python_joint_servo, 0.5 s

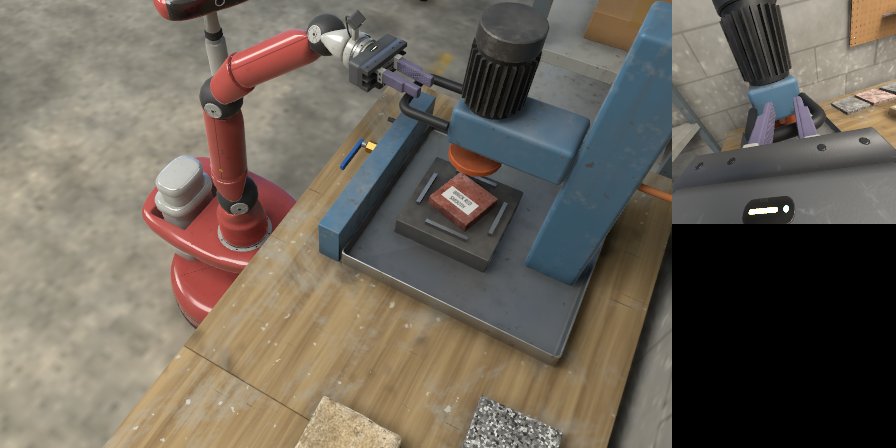R joints -41 -3 -29 58 140 -40 31, 554 -3 1174, 98 -21 3, -21 -98 -1, 27. Torso joints 119. Camera 821 -764 1849, -29 51 -81, 87 50 1
arm.servo_j([-0.722, -0.061, -0.507, 1.004, 2.443, -0.696, 0.534])
arm.gripper.move(0.027)
torso.move(0.119)

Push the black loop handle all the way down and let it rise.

arm.servo_j([-0.725, -0.115, -0.467, 1.142, 2.385, -0.725, 0.570])
